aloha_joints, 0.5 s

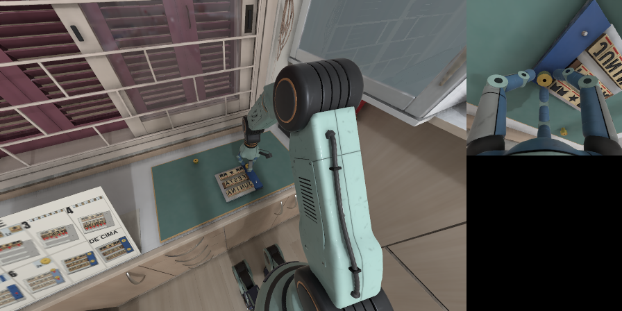R joints 10 27 103 3 39 -112, 462 -83 61, 0 1 -100, -17 98 1, 35, tips 0 -25 146, 22 13 147, -22 12 146. Torso joints 188. Base. Camera 49 179 685, 60 -26 -75, -40 -92 0
[0.171, 0.474, 1.801, 0.059, 0.684, -1.960, 0.24, 0.000, -0.025, 0.146, 0.022, 0.013, 0.147, -0.022, 0.012, 0.146, 0.188, 0.000, 0.000, 0.000]

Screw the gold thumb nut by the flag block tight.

[0.170, 0.482, 1.799, 0.058, 0.681, -2.663, 0.24, 0.000, -0.025, 0.146, 0.022, 0.013, 0.147, -0.022, 0.012, 0.146, 0.188, 0.000, 0.000, 0.000]
